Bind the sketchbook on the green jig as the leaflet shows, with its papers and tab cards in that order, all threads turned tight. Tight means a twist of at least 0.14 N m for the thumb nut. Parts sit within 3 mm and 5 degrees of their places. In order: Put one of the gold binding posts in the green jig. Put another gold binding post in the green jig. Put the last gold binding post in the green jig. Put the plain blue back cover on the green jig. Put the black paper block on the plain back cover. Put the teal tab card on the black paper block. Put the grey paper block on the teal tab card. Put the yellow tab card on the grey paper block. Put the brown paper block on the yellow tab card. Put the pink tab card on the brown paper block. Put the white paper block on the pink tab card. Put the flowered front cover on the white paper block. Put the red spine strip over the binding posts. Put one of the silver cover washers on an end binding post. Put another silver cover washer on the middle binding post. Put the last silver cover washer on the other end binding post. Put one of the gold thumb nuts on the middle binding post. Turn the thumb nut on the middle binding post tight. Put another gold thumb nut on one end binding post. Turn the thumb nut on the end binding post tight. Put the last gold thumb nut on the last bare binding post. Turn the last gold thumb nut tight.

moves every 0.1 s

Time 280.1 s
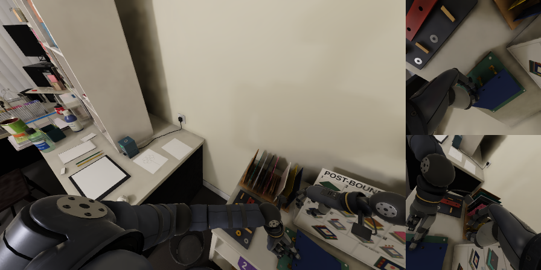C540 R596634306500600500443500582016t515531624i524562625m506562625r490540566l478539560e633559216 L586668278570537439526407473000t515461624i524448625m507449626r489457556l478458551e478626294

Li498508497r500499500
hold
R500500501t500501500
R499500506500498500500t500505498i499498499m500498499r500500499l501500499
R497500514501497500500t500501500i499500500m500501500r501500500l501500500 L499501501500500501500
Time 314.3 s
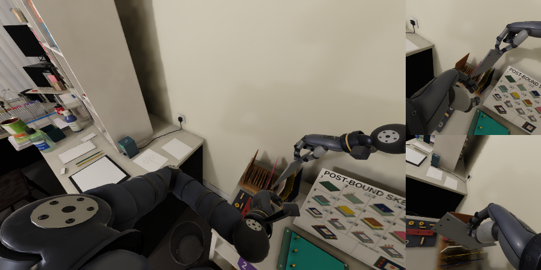C540 R593598334485599505455488588000t515539625i524554626m507555625r490543556l478542551e629546234 L563613300583556504510492401015t515468624i524438625m507438626r490459565l479461559e468609322

R513501445495521508500 L495485505509502496500
R511502446495520508500 L499493502505501498500
R509501450495518507500
R506501463496514505500
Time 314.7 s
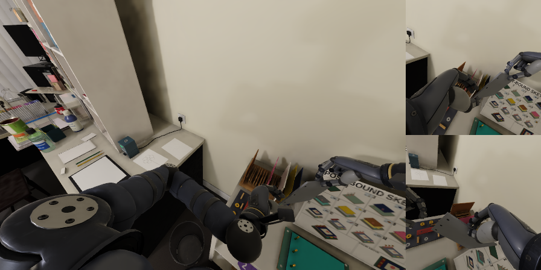C540 R598599310475597505485491598000t515539625i524554626m507555625r490543556l478542551e633545208 L562609301585552507508500400015t515468624i524438625m507438626r490459566l478461559e467609323

R503500477497509504500t503519493m498491495
R501500490
Re500497497
hold
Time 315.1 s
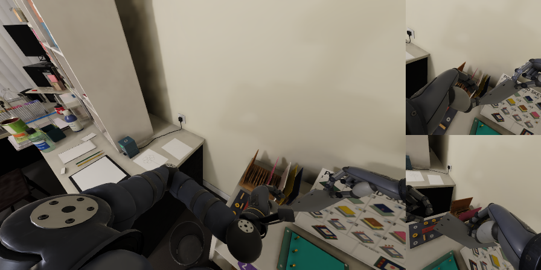C540 R599599304472596505493493599000t515539625i524554626m506554625r490543556l478542551e633546200 L562609301585552507508500400015t515468624i524438625m507438626r490459566l478461559e467609323

hold
L506505500
L513509500501499499500
L518513500502499499500
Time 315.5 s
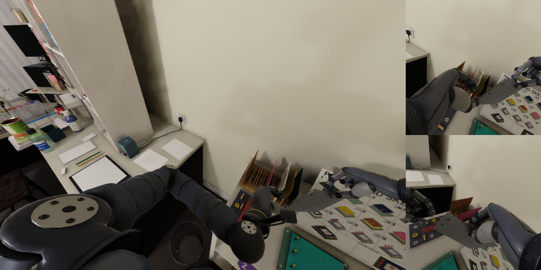C540 R599600304472596505493493600000t515539625i524554626m506554625r490543556l478542551e633546201 L564611301585551507508501400015t515468624i524438625m507438626r490459566l478461559e468610322

L521514501502499499500
L518512501
L513508501e509501498
L507504501e506499501
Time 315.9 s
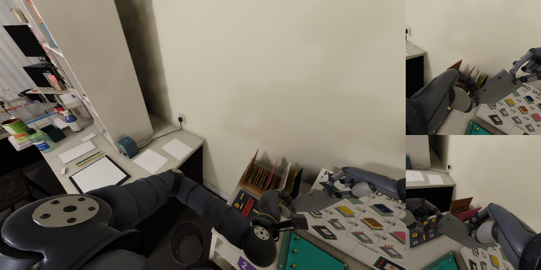C540 R599599304472596505493493599000t515539625i524554626m506554625r490543556l478542551e633546201 L573617302586550510510503400016t515468624i524438625m507438626r490459566l478461559e472611319

hold
hold
Lt500496500i500504500m500505500
Lt500495500i500505500m500506500
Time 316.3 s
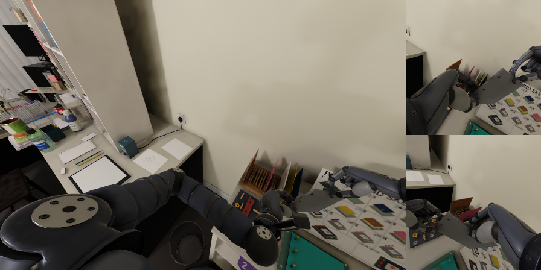C540 R599599304472596505493493599000t515539625i524554626m506554625r490543556l478542551e633546201 L573617302586550509509503400012t515467624i524439625m507440626r490459566l478461559e473610319

Lt500495500i500505500m500506500
Lt500496500i500505500m500506500
Lt500496500i500505500m500506500
Lt500496500i500505500
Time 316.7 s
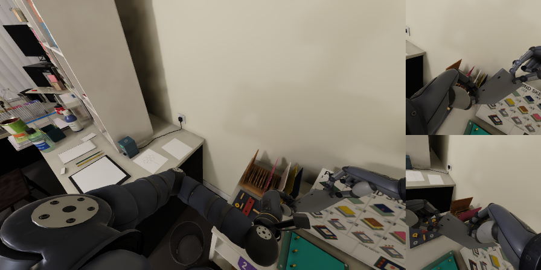C540 R599599304472596505493493599000t515539625i524554626m506554625r490543556l478542551e633546201 L573617302586550509509503400003t515463625i524445626m507446627r490459566l478461559e473610319

Lt500496499i500502499m499503498
Lt501487495i499505497m499506496r500500498l501500498
Lt502479491i498508496m499510494r500500497
Lt503477490i497510496m499511494l501500497
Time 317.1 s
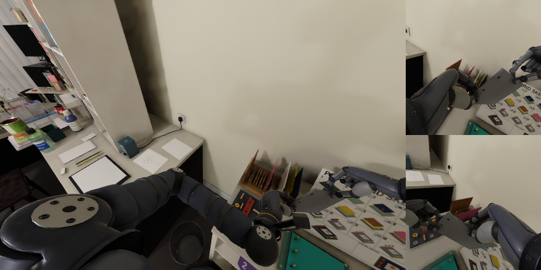C540 R599599304472596505493493600000t515539625i524554626m506554625r490543556l478542551e633546201 L573617302586550509510503400000t515461624i524446625m507447626r490459564l479461558e473610319

Lm499512494r500500497
Lr500500497l501500497
Lm498512494r500500497
Lr500500497l500500498
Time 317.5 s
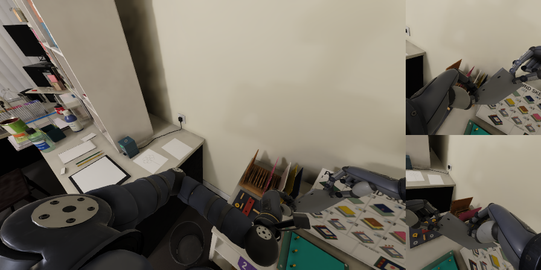C540 R599599304472596505493493600000t515539625i524554626m506554625r490543556l478542551e633546201 L573617302586550510510503400000t515461624i523446625m508447626r490460561l479461555e473610319

Lr500500497l500500498
hold
L500500497497499499500t502479491r500499497l500499498
Rt502515495i498492497m500494497 L500499495494497498500
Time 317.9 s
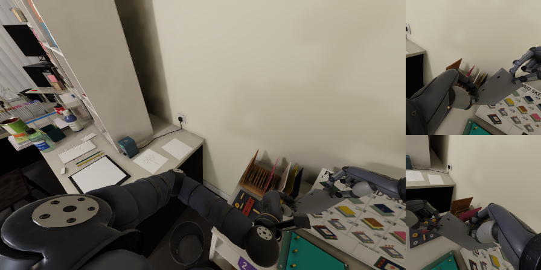C540 R599599304472596505493493600000t515539625i524554626m506554625r490543556l478542551e633546200 L574617301586550509511499401000t515461624i523446625m506447626r490459558l479460552e473611319

Rt501505499i499497499m500498499 L501498493491496498500
Rt500499500i500501500m500501500 L502497491489496497500e505513484
Rt500498500i500502500m500502500 L502497490488496497500r499499499l500499499e504518478
Rt500497500i500503500m500503500 L502497490488495497500e505515479
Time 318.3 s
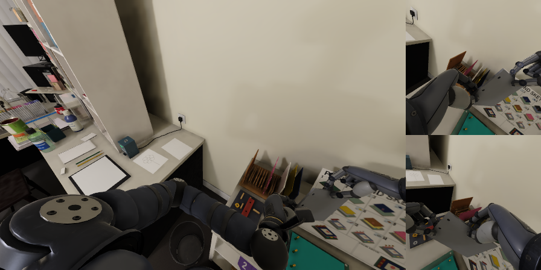C540 R599599304472596505493493600004t515537625i524556626m506557625r490543556l478542551e633546201 L574615297588548507517482403000t515461624i523446625m506447626r490458557l478459551e475616312

Rt500496500i500504500m500504500 L502497490489495497500
Rt500493499i500507499m500506499r500498504l500499501 L502497491489495496500
Rt500495500i499505500m500504500r500499504l500498505 L501497491488495496500
Rt500497500i499503500r500498507l500499504 L501497490488496497500e505511480
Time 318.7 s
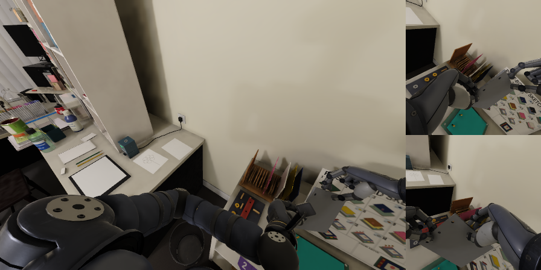C540 R599599304472596505493493599016t515531625i524563626m506562625r490541559l478540554e633546201 L575614293590544505523465409000t515461624i523446625m506448625r490458556l478459551e478621305

Rl500499503 L501497490489496497500
Rr500500504l501500502 L501498490488495497500
Rr500500502 L501500487488495497500e508503489
Rr500500502l501500502 L501504484487496497500e507500496
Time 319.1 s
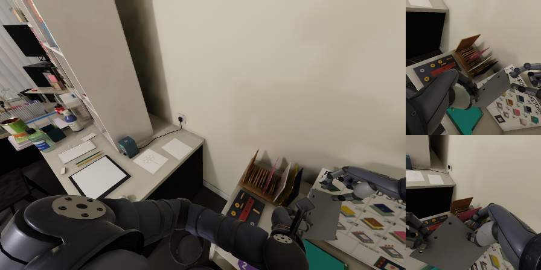C540 R599599304472596505493493599017t515531625i523563626m506562625r490541564l479540556e633546201 L576614289591542504526450418000t516462624i523446625m506448625r490458556l478459551e481624298

Rl500500502 L502513486485499497500m499509495r500499499l500499500e496503496
R500501500r500500502 L503523490484503497500e483513486
R499506500500498498500l500500502 L503529496484507496500e473515487
R498511501500495497500 L504531501485510496500e471510497
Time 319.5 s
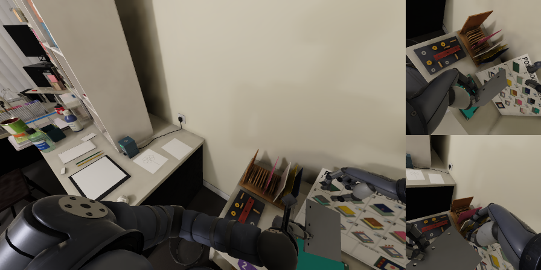C540 R599601304473596504491493599017t515531625i523563626m506562625r490541566l479540559e633546201 L578624284593536489519429433000t516462624i523446625m506449624r490457556l478458551e475628294

R497518502501492495500 L506531504485511496500t500478490m500508496e473505504
R497524503501490494500 L506530504485510496500e476503506
R498527502500489494500 L506527502485510496500e480501507
R498527501500489494500 L505524500484510496500e484500506
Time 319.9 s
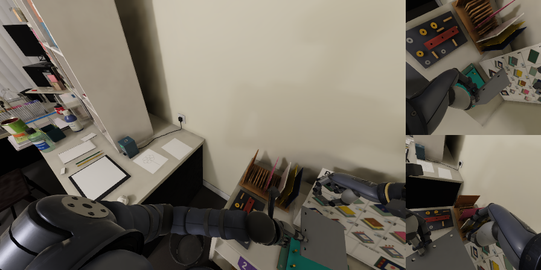C540 R598610305480598502477494597017t515531625i523563626m506562625r490541566l479540559e633548205 L580635283591527470508416447000t516462624i523446625m507448625r490457556l478458551e465629295

R497526501501489494500 L505522498484509496500e488499506
R496526501501489493500 L505520496484508497500e492497508
R497526502501489493500 L505519496484508497500e495494512
R497526502501488494500 L505518496483508497500e497494512
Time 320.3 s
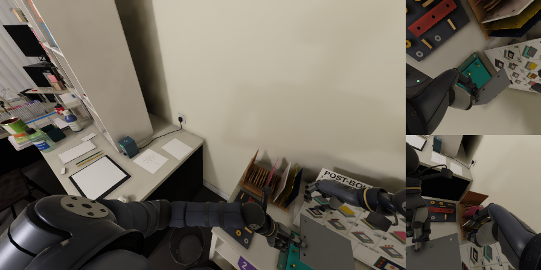C540 R597623306491600500458496591017t515531625i523563626m506562625r490541566l479540559e634551211 L583645281587511452497404472000t516462624i523446625m507448625r490457556l478458551e461628299

R497526502500488494500 L505519496483508497500
R497525501500489494500 L505519496483508497500
R498520501501492495500 L505520495484508496500
R498514500501494496500e500502508 L505521495485508496500
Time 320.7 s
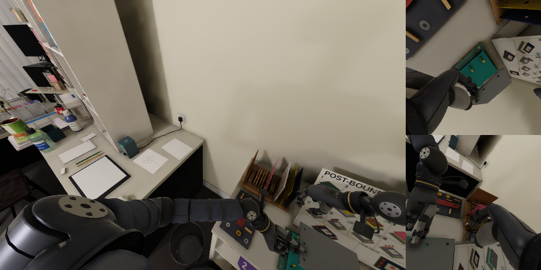C540 R596633306499600500445499584017t515531625i523563626m506562625r490541566l479540559e633555217 L585653279581493441490401498000t515462624i523446625m507448625r490457556l478458551e463627300

R499507500 L503526496488506498500
L502529497493503499500
L500527498497502499500t499478491i499510496m498508496
L500520499
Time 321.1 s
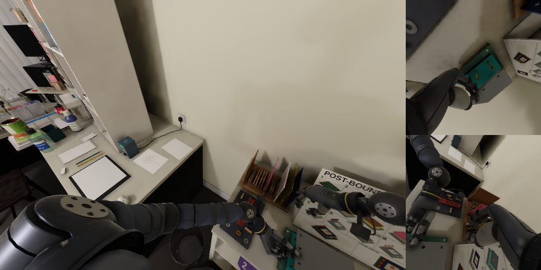C540 R596634306500600500444500583017t515531625i523563626m506562625r490541566l479540559e633555218 L585665278577486438488401508000t515462624i523446625m507448625r490457556l478458551e467629296

L500511500500500500500
R500500500
hold
L499500500
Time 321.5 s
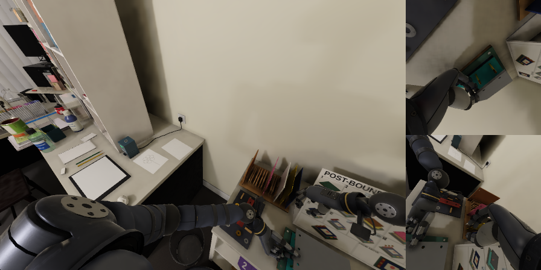C540 R596634306500600500444500583017t515531625i523563626m506562625r490541566l479540559e633555218 L586667278578486439489401508000t514462624i524447625m506448625r490457556l478458551e468629295

hold
L500501500502501499500
L500502501504503498500
L500501502506503502500
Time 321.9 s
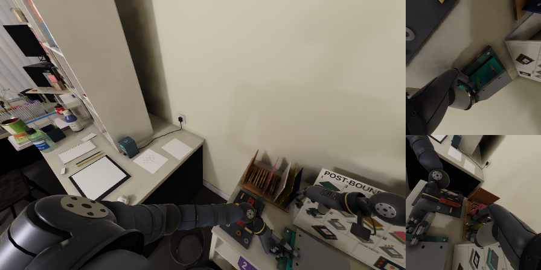C540 R596634306500600500444500583017t515531625i523563626m506562625r490541566l479540559e633555218 L586667278576487437488401505000t514462624i524447625m506448625r490457556l478458551e468629295

L500499501507502507500t500476490i498508497m499508497
L500499500508501510500
L500499499509501513500
L501498499510500514500
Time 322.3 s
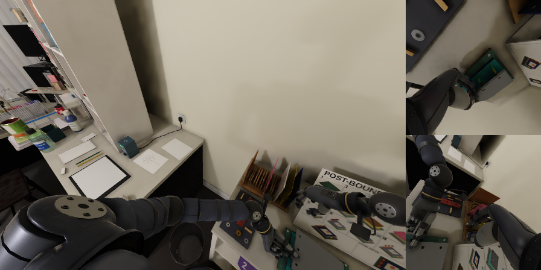C540 R596634306500600500444500583017t515531625i523563626m506562625r490541566l479540559e633555218 L586668278575510435505401491000t514462624i524446625m506447626r490457556l478458551e471625301

L501498500510500513500
L501499500509500513500
L501498500509500513500t501478491i498510496m500510495e517489509
L500498499507500510500
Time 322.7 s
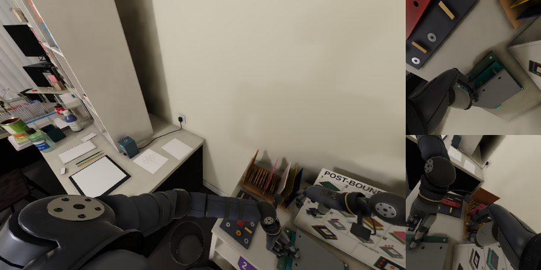C540 R596634306500600500444500583017t515531625i523563626m506562625r490541566l479540559e633555218 L586668278571533438524406477000t514461624i524446625m507447626r490457556l478458551e477621305

L500499500505500506500
hold
L500500500501500501500
hold
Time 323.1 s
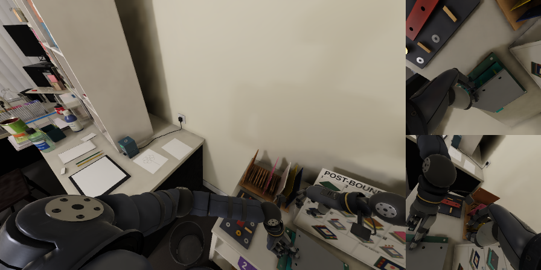C540 R596634306500600500444500583017t515531625i523563626m506562625r490541566l479540559e633555218 L586668278570538439528407475000t514461624i524446625m508447626r490457556l478458551e480619306

hold
R502500505501498499500t500503500i500498500 L500501499
R504500512503495498500t500502500m500499500 L499503499501500501500
R507501521505492496500 L499504499502500503500
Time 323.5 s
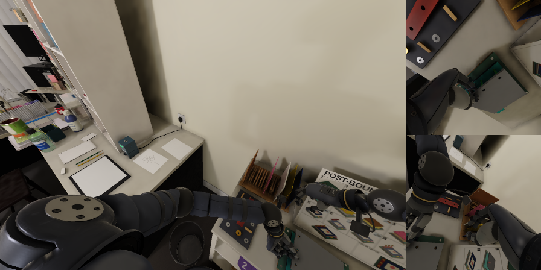C540 R598634310502600503440499580014t515533625i523561626m506562625r490541566l479540559e633555220 L586669278569539439529408474000t514461624i524446625m508447626r490457556l478458551e480620305

R511502528507490495500 L500504500503500504500
R513501532509489495500 L501503500505500508500
R514501533510488494500e495512520 L502502499507500511500t502479491m498511494e521487505
R514502533509488494500e494512522 L501501498507500510500e520484507
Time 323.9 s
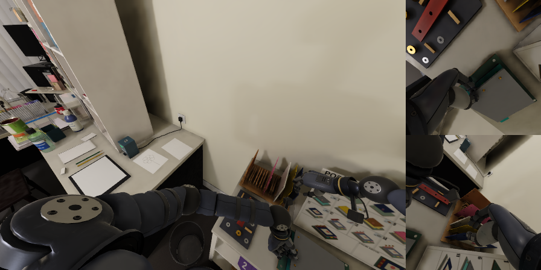C540 R604635324509598517426495568013t515533625i523561626m506561625r490541566l479540559e631560228 L586671278563552443540415467000t514460624i524446626m508446627r490457556l478458551e486616306

R513502534509488494500 L500500500506500507500
R511505534508490495500 L500500500t502480492m498513493
R510508532506492495500
R507509525504495497500
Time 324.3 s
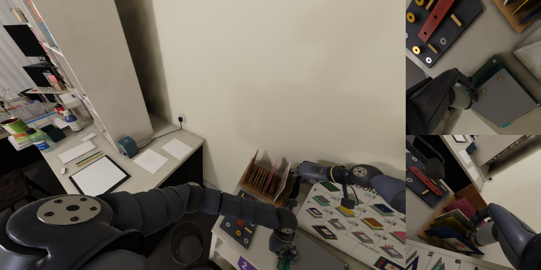C540 R608638339512595528417494556013t515533625i523561626m506561625r490541566l479540559e627568238 L586671278561557445544418464000t515460624i525445626m508446627r490457556l478458551e489614307

R503508516
R501504507 L500500500501500501500
hold
Lt503481492i497512495m497514492
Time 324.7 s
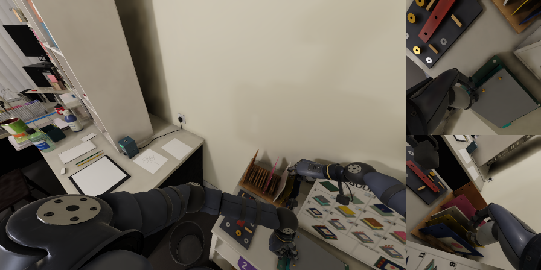C540 R609639342512595529417493555013t515533625i523561626m506561625r490541566l479540559e624571242 L586671278561558445544418463000t515460624i525445626m508446627r490457556l478458551e490614307

hold
R500501500 L499500500500500500500t502485494i497509496m498511494e500498503
R501506499 L500501499500501499500t500495498i499503499m500504498e501496505
R501512499500501500500 L500502499501502499500t500501500i500499500m501499500e501495505
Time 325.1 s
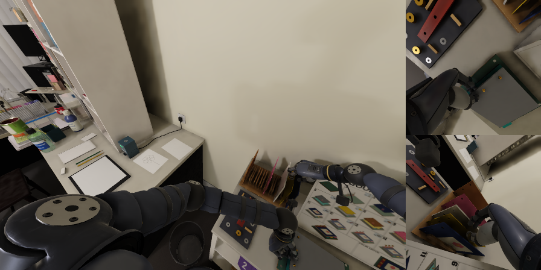C540 R609641342512595529417494555013t515533625i523561626m506561625r490541566l479540559e625571242 L586671278561557445543418463001t515461623i524444626m508445627r490457556l478458551e490613308

R500514499 L501502500502501500500t500502500i500498500m501498500e503495504
R500513499t500506500i500495500m501496500 L500501500502500501500t500503500i500497500m500497500e505494503
R500508500i500494500m500495500 L498499500503500503500t500504500i500497499m500496499e505494503
Rt500507500i500493500m500495500 L496498502504500504500t500510500i500493499m499490498r500501504l501502503
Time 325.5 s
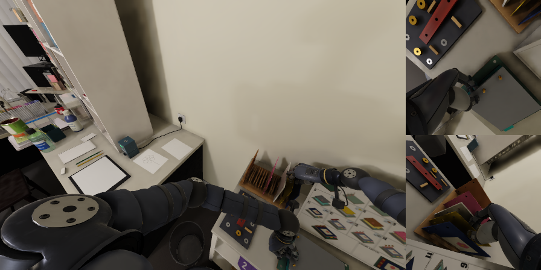C540 R609646342512595529417493556005t515537625i524556626m506558626r490541566l479540559e624574242 L585672278559561447545421459009t515464624i525440626m508441627r490457556l478458551e491610309

Rt500507500i500493500m500494500 L494498503504500504500t500507500i500493499m499493498l500501503
Rm500495500 L494498504504500504500t500504501i499494500m499496500r500502507l500501504
Rt500502499i500497499 L496500503504500504500m499500500r500501504l500501502
Rt501509496i499494497m500498498r500500499l500500499 L498501501503500504500i499501500m499501500l501502504
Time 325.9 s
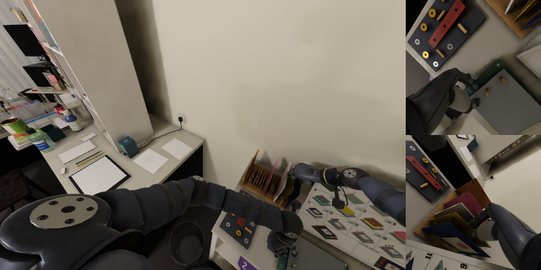C540 R609645342512595529417494556000t515539626i524552626m506553626r490541566l479540559e624574243 L583672279555567451550426455021t515470624i524433625m507435626r490459562l478460555e493609310

Rt502517493i498492496m500495496r500500497l500500497 L501500500502500503500i500502500r500500502
Rt502523491i498491496m499494496l501500497 L503500500r500500502l501501503
Rt502522491r500500497 L503503500i500501500r500500502
Rr500500497l501501498 L502505500i500501500r500500502l500500502
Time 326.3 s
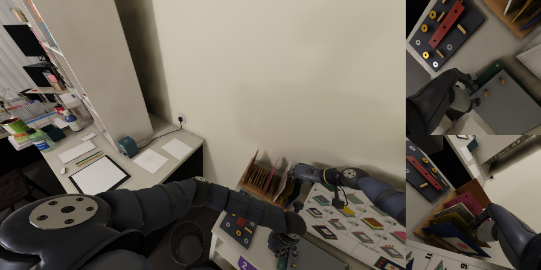C540 R609645342512595529418493556000t515540625i524551626m506552624r490540563l479540556e624574243 L584673280554569451551428454019t515470625i524436625m506435625r490460565l479461558e495608309

Rt502520492i497492496r500500497l500500498 L502506499
Ri497492496r500500497l500500498 L503505499
Ri497492496m500496498r500500497l500500498 L502503500
L501501500501500500500
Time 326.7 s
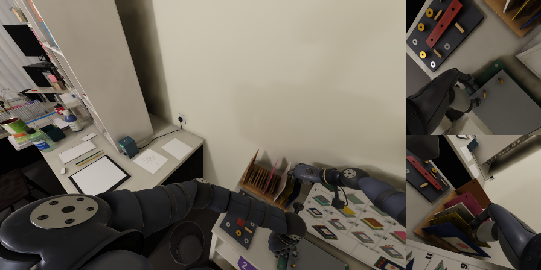C540 R609645342512595529418493556000t515540625i524551626m505552624r490540560l479540554e624574243 L585674280553569451551428454018t515470625i524436625m506437625r490460566l478461560e496609307

Rt502521492i498491496r500501497l500501498
L500501500500500500500
R500498500 L499500500
R500492500i497491496r499501498l500501499 L496496503
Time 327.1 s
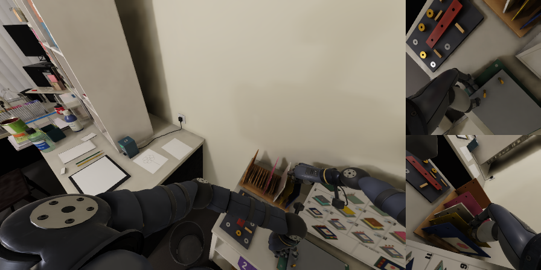C540 R609645342512595529418493556000t515540625i524551626m506552624r490541557l479541552e624574242 L585674279553570452552428453018t515470625i524436625m506437625r490460566l478461560e496609307

R500482500e504487498 L491490506
R499470500e506478496 L486479510502500499500
R499459499 L482471513506501497500t500499500
R498449499 L482466513512503493500t501495499i499502500m500502500l501500499
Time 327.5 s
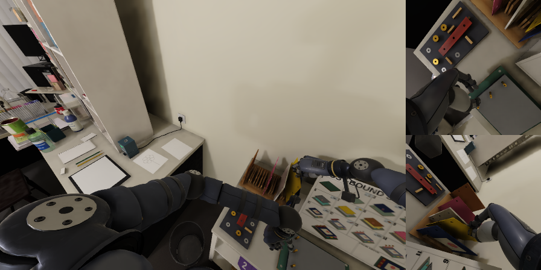C540 R609630342512595529418493556000t513540625i523549625m506554625r490542556l478542551e626566241 L578664285555571456549430448018t515469625i524436625m506436625r490460566l478461560e490607314

R498443498t504521491i499493496m500494497r500501500 L484463511518504489500t500499500i500501500l501500500e478498515
R499440498i499495497 L486460510522504487500t500496499i500502500e477508505
R498442496499501501500 L487459510523503486500t500502500i500501500e477515498
R496452489498507503500 L486459510524504485500e477517494
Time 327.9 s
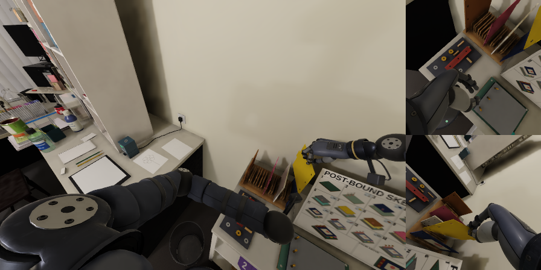C540 R608605340512595528419493558000t514540625i523549625m506554625r490543556l478542551e628554238 L572647290567570476532443424014t515467624i524438625m506438625r490460566l479461559e480609318

R495465481497514505500 L486458511524504485500e477517493
R495481475496519506500 L486458511524503485500i500499500e478515493
R494493471495522508500 L487459511525503485500e479511496
R493499470494523509500 L487460511525504486500e477511495
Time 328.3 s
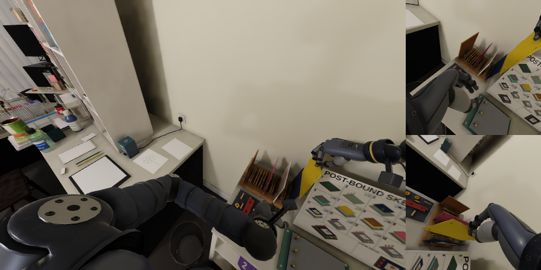C540 R606598328509598519440490580000t514540625i523549625m506554625r490543556l478542551e631545226 L567628296581559495517469406016t515469624i524438625m506438625r490460566l479461559e470615316

R492500469494523509500 L486461511524504486500e477508498
R489500467494523508500 L488466510521503487500e481499506
R486500466494523508500 L490472508518503489500
R485500466495522508500 L494481506513502493500
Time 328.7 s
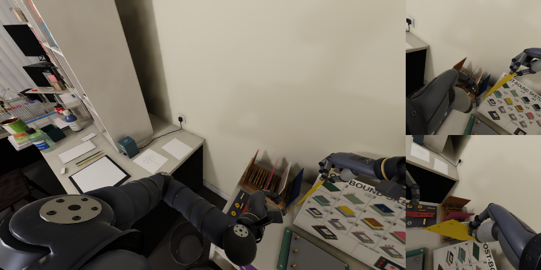C540 R601598313502600509472492596000t514540625i523549625m506554625r490543556l478542551e633540213 L562613300590543506509496400016t515469624i524437625m506438625r490460566l479461559e462615318

R486500468495520507500e500496476 L497489503507501496500
R490500476496515505500e500498483 L499495502503500498500
R493500485498509504500t506521491i498495497m499493496e500501489
R496501494499505502500e500500496
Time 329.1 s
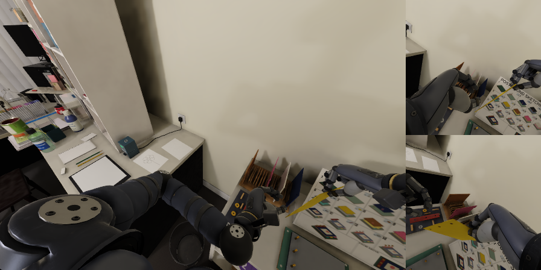C540 R596598304496600505491495599000t514540625i523549625m506554625r490543556l478542551e632540205 L561611301591541508509500400016t515469624i524437625m506438625r490460566l479461559e460614319

R499500499 L500501500
R500500500499500500500
R500500500
hold
L500500499
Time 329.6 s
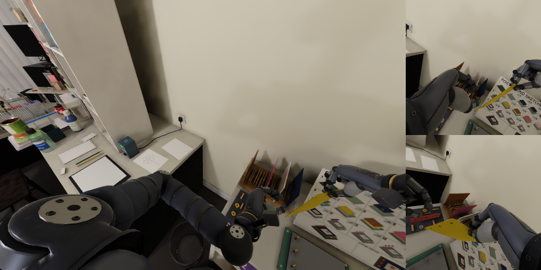C540 R596598304497600504492496600000t514540624i523549625m505554624r490543556l478542551e632540205 L561611301591541508509500400016t515469624i524437625m506438625r490460566l479461559e460614319

L503501497501497500500
L507503493502494500500e516514482
L513505488502489499500e525523467
L517506485502486499500e532525458
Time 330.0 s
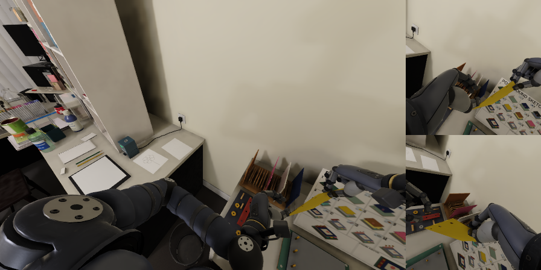C540 R596598304497600504492496600000t514540624i523549625m505554624r490543556l478542551e633540205 L565612298590540517518502402016t515469624i524437625m506438625r490460566l479461559e467619311

L519507489502488499500e526519461
L519508496501493500500e516514469
L516507501501497500500e508510478
L512506504e504505488
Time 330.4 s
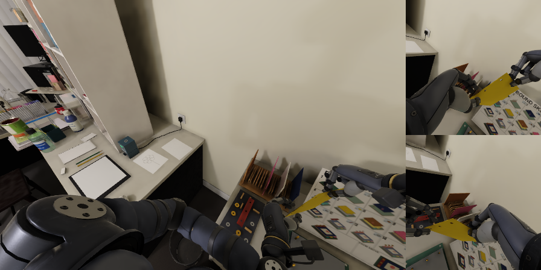C540 R596598304497600504492496600000t514540624i523549625m505554624r490543556l478542551e632540205 L572615297587539529530504405016t515469624i524437625m506438625r490460566l479461559e475626298

L507503503
hold
hold
Lt500497500i500504500m500504500
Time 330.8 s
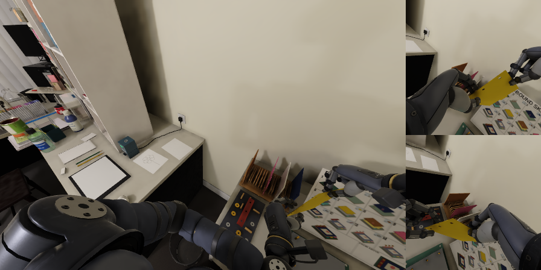C540 R596598304497600504492496600000t514540624i523549625m505554624r490543556l478542551e632540205 L574616297587539529530504405016t515469624i524437625m506438625r490460566l479461559e475626296

Lt500496500m500505500
Lt500496500i500505500m500505500
Lt500496500i500505500m500505500
Lt500496500i500505500m500505500
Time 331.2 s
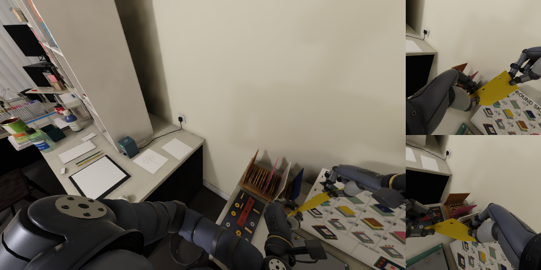C540 R596598304497600504492496600000t514540624i523549625m505554624r490543556l478542551e632540205 L574616297587539529530504405007t515465624i524443625m506443625r490460566l479461559e475626296

Lt500496500i500505500m500505500
Lt500496500i500505500m500504500
Lt500496500i500504500m500503500
Lt500497499i500502499m500502499
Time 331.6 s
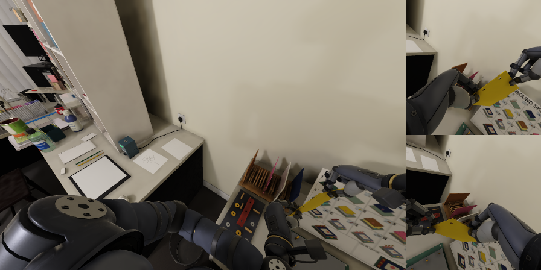C540 R596598304497600504492496600000t514540624i523549625m505554624r490543556l478542551e632540205 L574616297587539529530504405000t515462625i524447626m506448626r490460566l479461559e475626296

Lt501490496i499504498m500505497r500500498l500499498
Lt502483493i498507496m499508495r500500497l500500497
Rt506522491i499495497m500494497 Lt502482492i498508496
Lt501483493i497509496m499509495r500500497l501500497
